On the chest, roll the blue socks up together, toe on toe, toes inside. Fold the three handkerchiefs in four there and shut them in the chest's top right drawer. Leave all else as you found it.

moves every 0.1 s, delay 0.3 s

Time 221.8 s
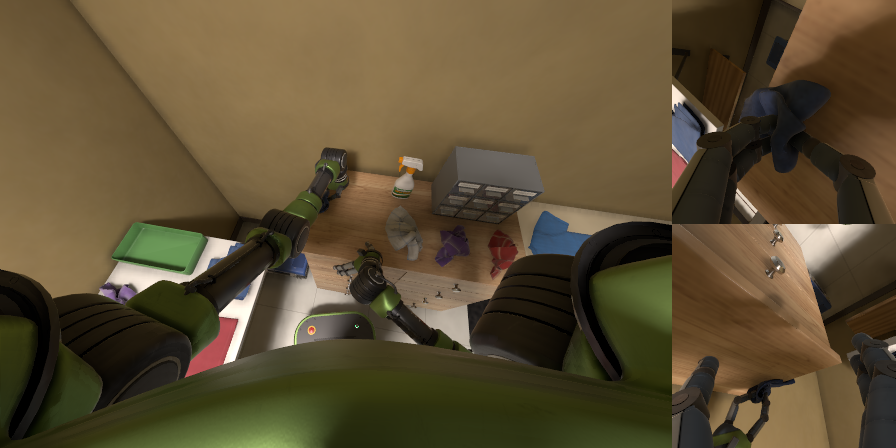C563 R515693315468585542424503435126t500425645i512574646m488574647e583645221 L488701382454588489586547520007t500512644i512487647m488489648e468623306

hold
hold
hold
hold
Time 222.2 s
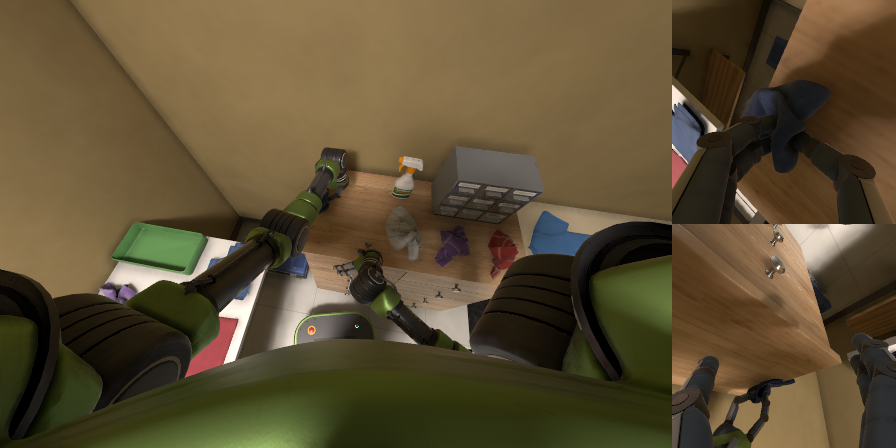C563 R515693315468585542424503435126t500425645i512574646m488574647e583645221 L488701382454588489586547520007t500512644i512487647m488489648e468623306

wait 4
L500499499
L505499498
L511499497
L517499496
L520499496501500499500
L522500495
L522500494
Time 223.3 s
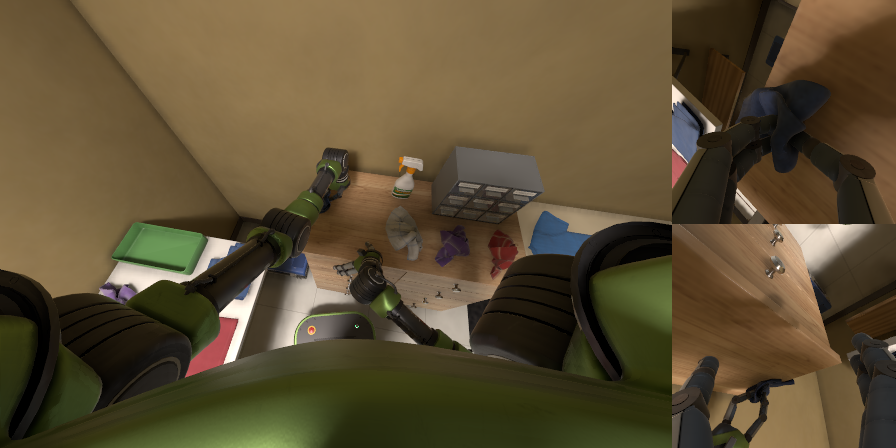C563 R515693315468585542424503435126t500425645i512574646m488574647e583645221 L490701382454588489586547520007t500512644i512487647m488489648e469622306

L521500495500500499500
L518500496
L513499497
L506500497500500499500
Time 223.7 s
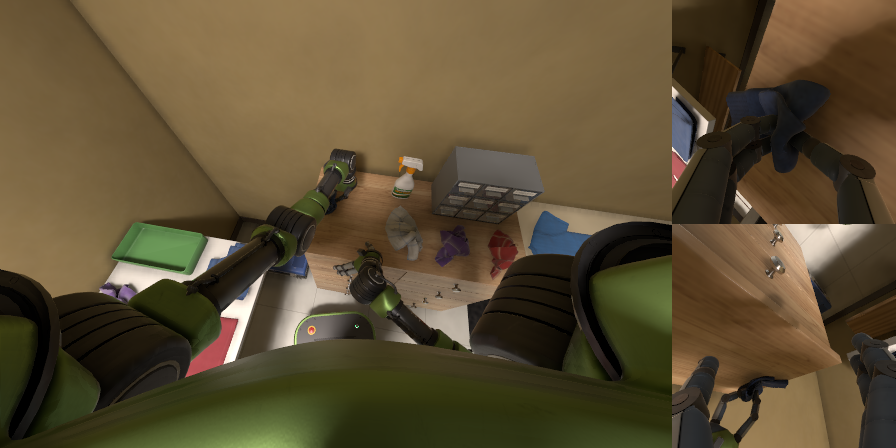C563 R515693315468585542424503435126t500425645i512574646m488574647e583645221 L497701381455589489586546520007t500512644i512487647m488489648e472621307

L502499498
hold
hold
hold
